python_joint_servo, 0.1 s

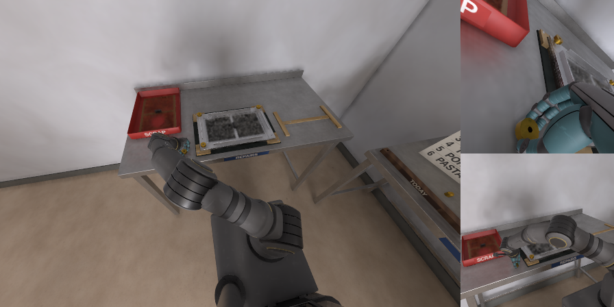R joints -68 51 -38 81 -11 47 86, 506 278 11, 0 0 -100, 82 -57 0, 21, tips 12 21 105, 20 56 105, 5 54 105. Torso joints 523. Base. Head -12 54. Camera 11 145 630, 57 -12 -81, -20 -98 0
arm.servo_j([-1.191, 0.886, -0.656, 1.420, -0.190, 0.817, 1.499])
arm.gripper.move(0.021)
arm.move_thumb(0.012, 0.021, 0.105)
arm.move_index(0.020, 0.056, 0.105)
arm.move_middle(0.005, 0.054, 0.105)
torso.move(0.523)
base.move(0.000, 0.000, 0.000)
head.move(-0.202, 0.950)

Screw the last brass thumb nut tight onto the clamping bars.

arm.servo_j([-1.189, 0.882, -0.657, 1.418, -0.191, 0.821, 1.496])
arm.gripper.move(0.005)
arm.move_thumb(0.013, 0.033, 0.101)
arm.move_index(0.019, 0.051, 0.104)
arm.move_middle(0.005, 0.048, 0.103)
head.move(-0.203, 0.949)
